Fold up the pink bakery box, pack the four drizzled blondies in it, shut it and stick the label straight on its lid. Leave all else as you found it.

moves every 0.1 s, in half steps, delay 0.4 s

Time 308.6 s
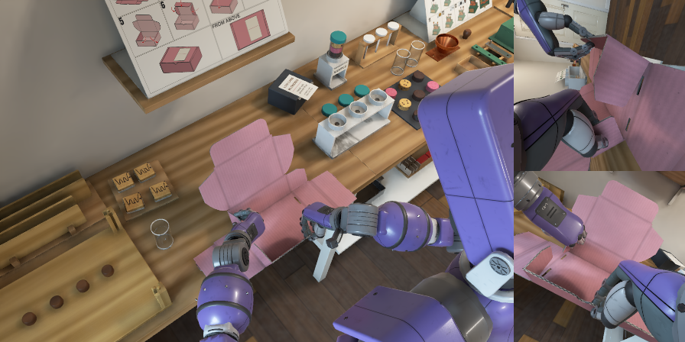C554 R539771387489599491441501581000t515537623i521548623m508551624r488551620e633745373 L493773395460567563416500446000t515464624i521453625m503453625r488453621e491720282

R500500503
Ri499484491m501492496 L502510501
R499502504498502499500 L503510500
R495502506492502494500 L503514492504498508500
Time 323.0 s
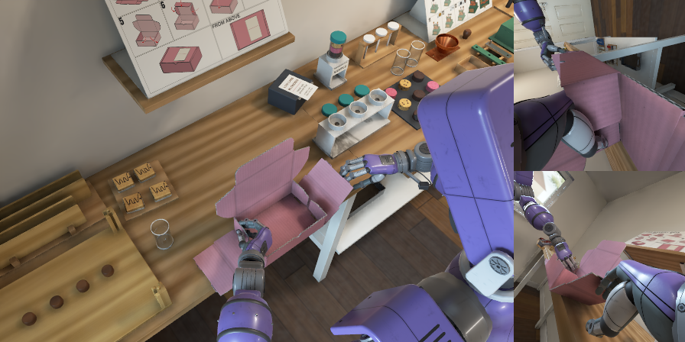C554 R572769427433573490427432489044t515517624i521576625m504576625r488577621e662734380 L496776390446544572418491444000t514465624i521453625m503454624r488454621e500729273

R437482460500478500500
R436494459502478494500i500501501
R441506463504478488500
R448516469508480483500
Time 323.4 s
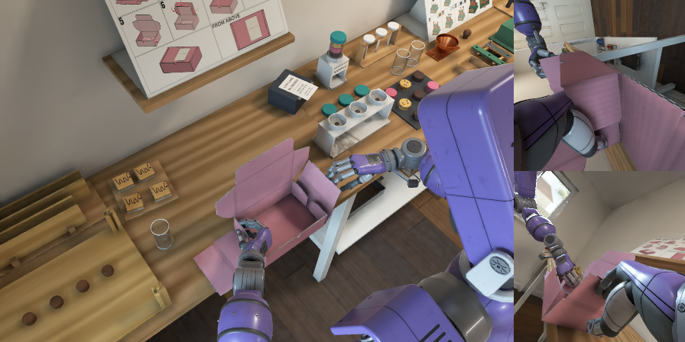C554 R560760419433572482431430482044t515517624i521576625m504576625r488577621e659734382 L496776391446544572418491444000t514465624i521453625m503454624r488454621e500729273

R464522481511486476500i500503500
R477526490514492471500
R484524498516494469500i500504500
R484522498517494468500
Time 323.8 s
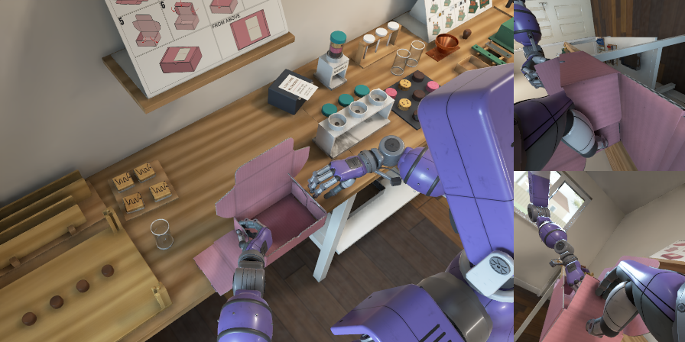C554 R548760410440576474431435469043t515517624i521574625m504576625r488577621e649735387 L496776391446544572418491444000t514465624i521453625m503454624r488454621e500729273

R484518498517494468500
R488516496518492469500i500499500
R488512496518490469500m500500501 Lt503462480i496528483
R489512494518490469500m500501501
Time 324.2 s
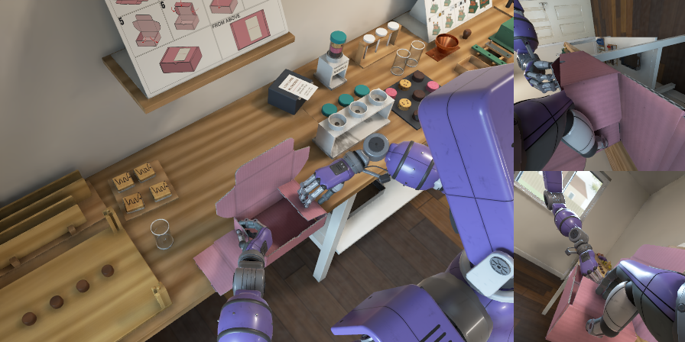C554 R544765408459589478422454458045t515517624i521578625m504576625r488577621e643731393 L496776391446544572418491444000t514465624i521453625m503454624r488454621e500729273

R491512496518492469500i500499500e466476525
R492510497520494470500
R494510498520494470500
R495512496519494472500
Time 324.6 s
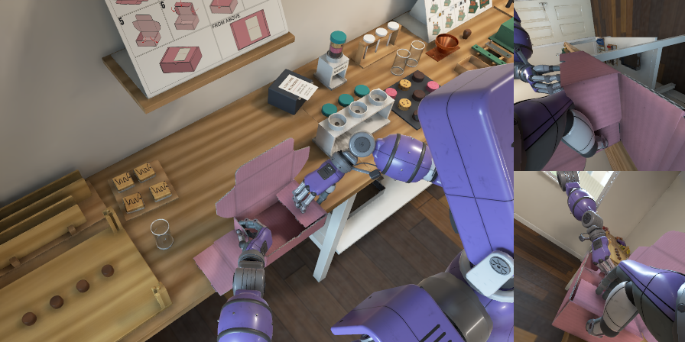C554 R542768407482598489417479448045t515517624i521577625m504576625r488577621e637727399 L496776391446544572418491444000t514465624i521453625m503454624r488454621e500729273

R497516498520494470500
R497518500519492472500
R505524506510488483500m501500501
R512530511501486498500
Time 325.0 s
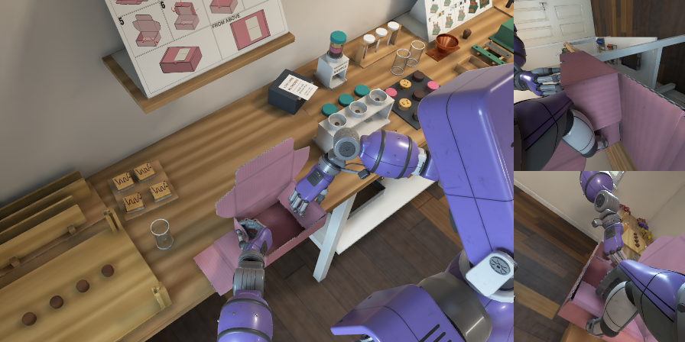C554 R542770407504600504418506443045t515517624i521577625m504576625r488577621e629722403 L496776391446544572418491444000t514465624i521453625m503454624r488454621e500729273

R513528510494486508500
R510518507489488512500
R506512502489490512500
R503508502490492510500i500499500
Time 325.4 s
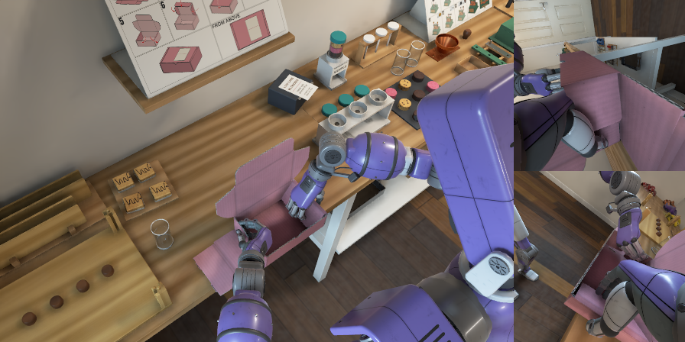C554 R543774408519597515424524439045t515517624i521577625m504577626r488577621e622720404 L496776390446544572418491444000t514465624i521453625m503454624r488454621e500729273

R502506501494494505500m499500500
hold
Ri500498500
Rm500500499
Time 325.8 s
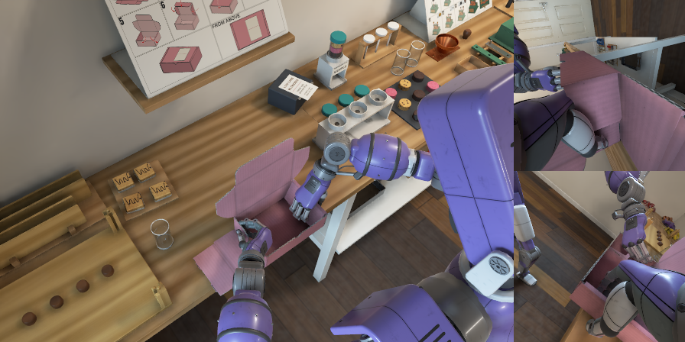C554 R544778409509599509428513431045t515517624i521577625m505577626r488577621e624722403 L496776390446544572418491444000t514465624i521453625m503454624r488454621e500729273

Rt500503500i500499500m500496499r500498500
Rt500505500m500494500r500495500
R500500503t500505500i501500500m500495500
R502500504t500505500m500501500r500495500
R504500505t500504500r500495500
Rt500504500
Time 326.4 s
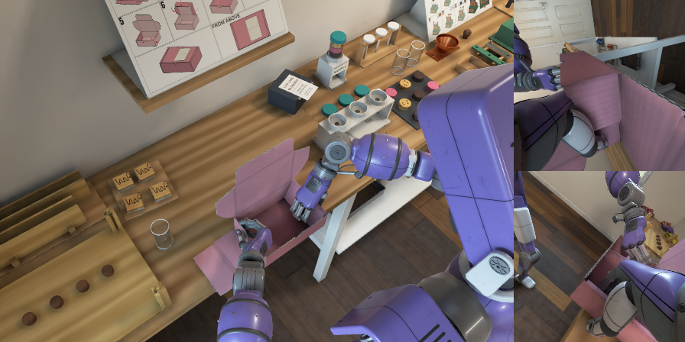C554 R544778409508599507429511430044t515518624i521577625m504576625r488576621e625722403 L496776390446544572418491444000t514465624i521453625m503454624r488454621e500729273

R503500502t500504500i499499500r499500500
R503498502t500504500r500501500
Rt500504500
R502500504t500504500i500499500
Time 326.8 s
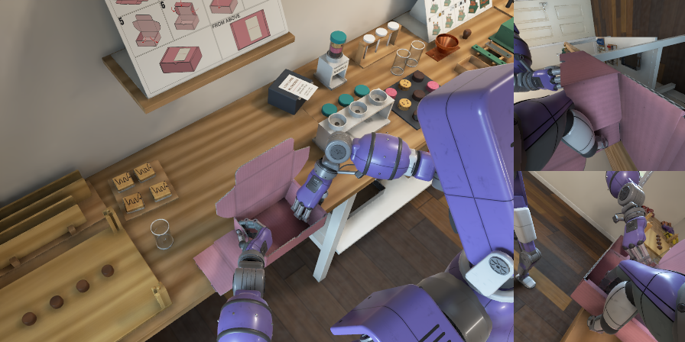C554 R545778409508599507430511430039t515523625i522578626m504576626r488571622e625722403 L496776390446544572418491444000t514465624i521453625m503454624r488454621e500729273

R502500504t500504500
R502500504t500504500
R502498504t500503500
Rt500504500
